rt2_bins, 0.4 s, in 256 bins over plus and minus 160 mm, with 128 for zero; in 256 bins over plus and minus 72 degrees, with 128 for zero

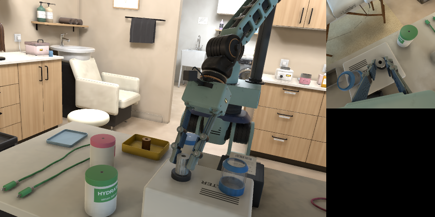R 692 24 1002, 51 -11 -85, -21 -98 0, 29. Base. Camera 1230 146 1275, -91 -31 -28, -35 93 9

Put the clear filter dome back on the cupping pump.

0 128 128 128 128 128 128 167 128 128 128
